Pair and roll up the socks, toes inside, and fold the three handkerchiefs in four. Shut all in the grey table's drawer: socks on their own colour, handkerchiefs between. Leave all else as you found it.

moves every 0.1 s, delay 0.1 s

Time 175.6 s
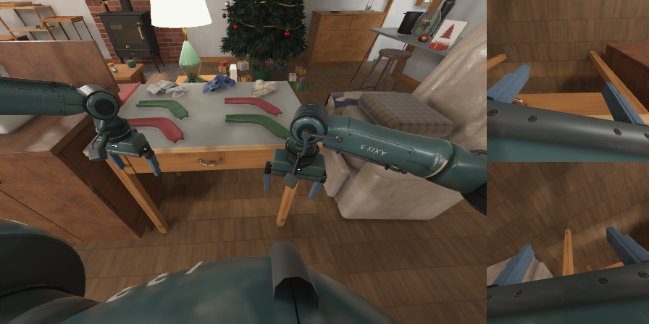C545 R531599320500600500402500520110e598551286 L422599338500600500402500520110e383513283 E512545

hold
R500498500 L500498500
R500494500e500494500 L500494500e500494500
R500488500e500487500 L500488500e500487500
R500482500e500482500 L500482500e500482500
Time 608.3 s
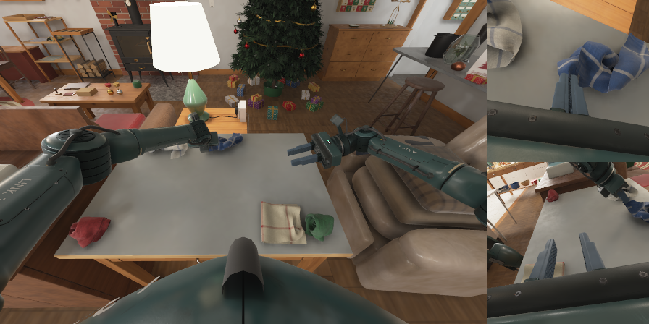C545 R536593348404526491491501600036e612563283 L461623397492579561599499514002e425553306 E500545

L503476483496501499500
L503475481495502500500
L504474481494502500500
L504473481494501500500
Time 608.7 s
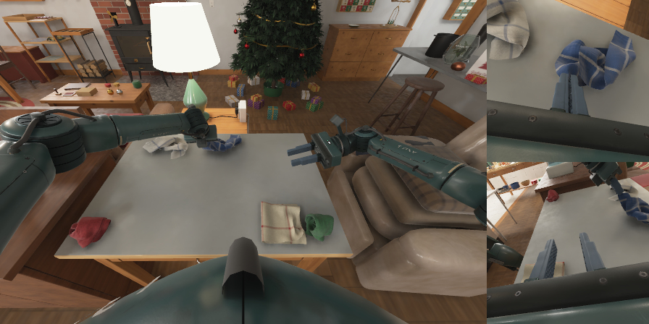C545 R536593348404526491491501600036e612563283 L462612389494583556599499512002e417544305 E500545

L504472480494502500500
L504472479494502499500
L504472480494502499500
L505471481494502500500
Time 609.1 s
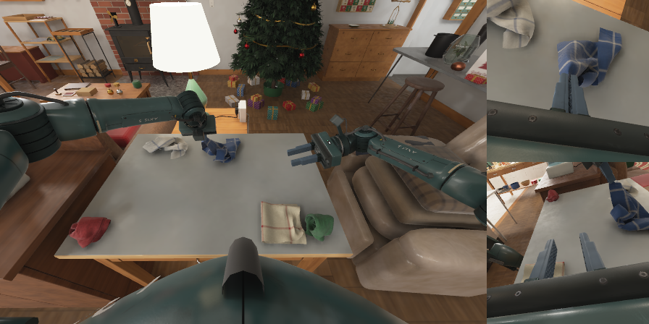C545 R536593348404526491491501600036e612563283 L463601381496587550600499510002e413539304 E500545

L504471482493502500500
L504472483493501500500
L503471484494501499500
L503470484494502499500e499482498
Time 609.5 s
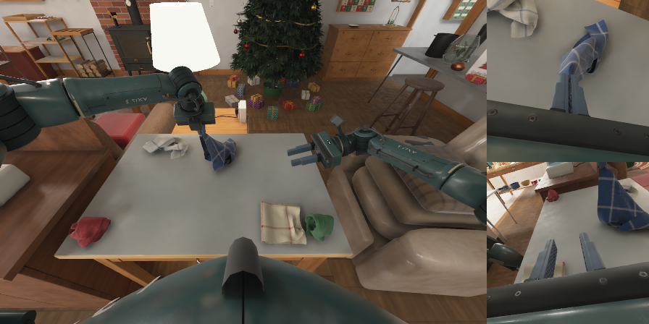C545 R536593348404526491491501600036e612563283 L465588374497591541600500507002e410532303 E500545

L503469484493502500500
L504468484492502500500
L504467484492502500500
L503466485492502499500
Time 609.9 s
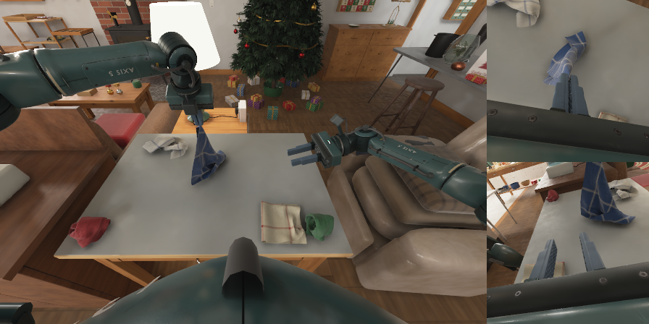C545 R536593348404526491491501600036e612563283 L467574367498595532600500505002e409524301 E500545

L503466485492501499500
L504466485492501500500
L504467486492502500500
L503468487492502500500
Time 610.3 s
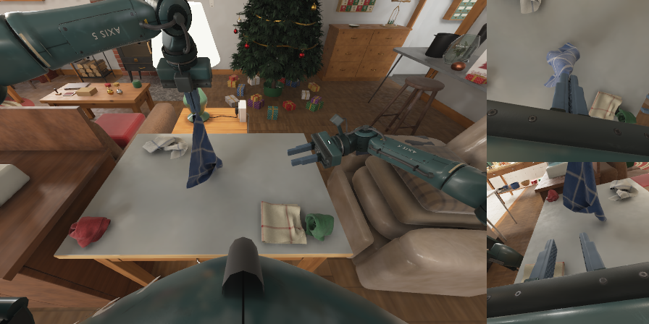C545 R536593348404526491491501600036e612563283 L468559360500598520600500502002e411518300 E500545

L502471487493501500500
L502473488494501500500
L503475489494501500500
L502478491494500500500
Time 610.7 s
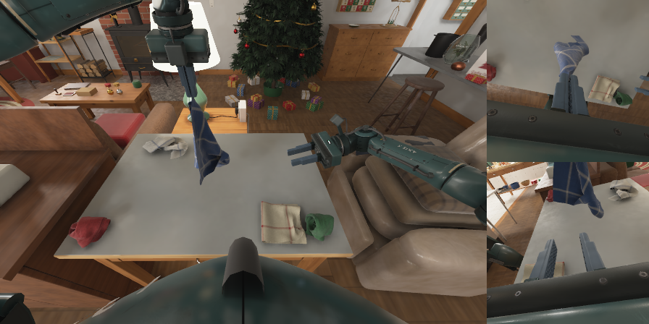C545 R536593348404526491491501600036e612563283 L469547355500599510600500500002e415512300 E500545

L502481492495500500500
L502482492496500500500e507485496
L501484493497500500500e506482494
L501485494497500500500e506487496
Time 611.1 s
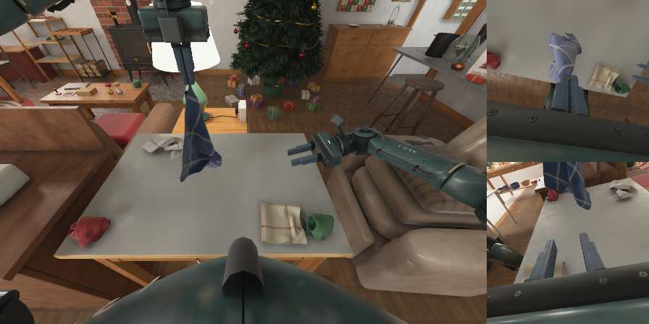C545 R536593348404526491491501600036e612563283 L470538351500600503600500500002e418507299 E500545

L501489495497500500500e506491498
L501492497498500500500e504492498
L500495498
hold
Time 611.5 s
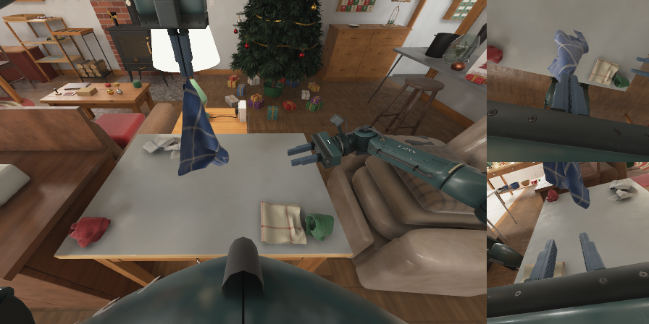C545 R536593348404526491491501600036e612563283 L470534349500600500600500500002e420502298 E500545

hold
hold
hold
hold
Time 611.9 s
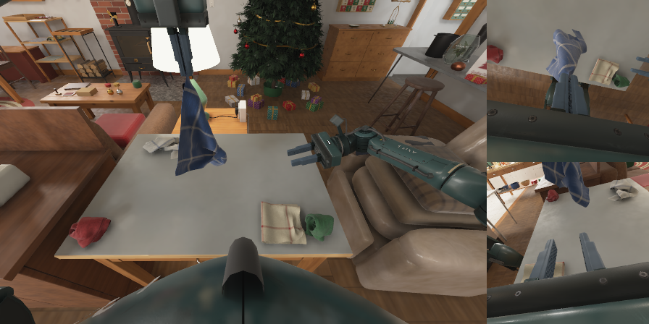C545 R536593348404526491491501600036e612563283 L470534349500600500600500500002e420502298 E500545

hold
hold
hold
hold
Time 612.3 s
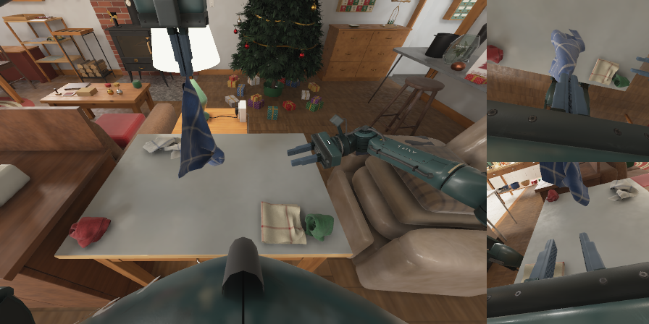C545 R536593348404526491491501600036e612563283 L470534349500600500600500500002e420502298 E500545

hold
hold
hold
hold
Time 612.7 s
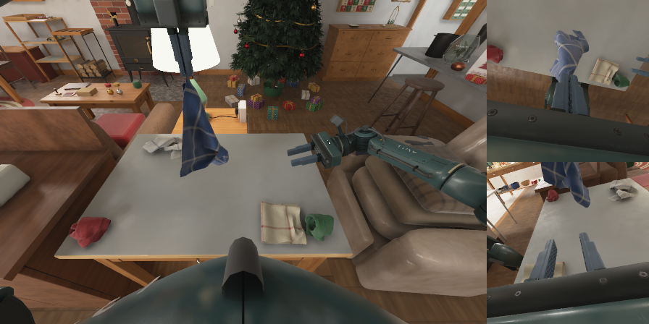C545 R536593348404526491491501600036e612563283 L470534349500600500600500500002e420502298 E500545

hold
hold
hold
hold
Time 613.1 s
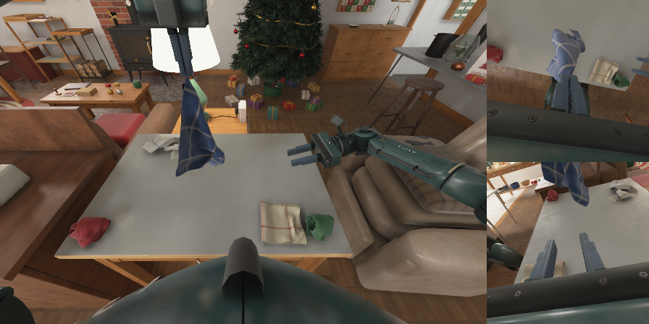C545 R536593348404526491491501600036e612563283 L470534349500600500600500500002e420502298 E500545

hold
hold
hold
hold
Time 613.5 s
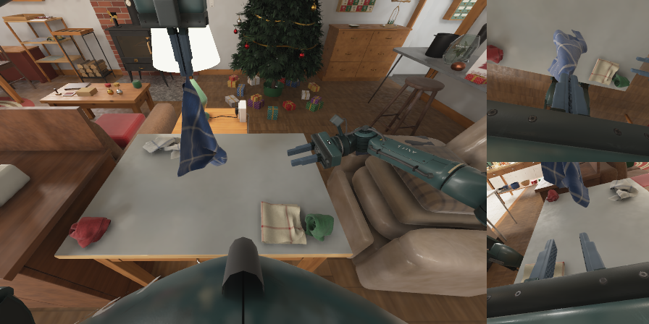C545 R536593348404526491491501600036e612563283 L470534349500600500600500500002e420502298 E500545

hold
R497499499500501501500 L499500500500496500500
R494498497500503501500 L498500501500492500500
R492498496500504501500 L498500501500490500500
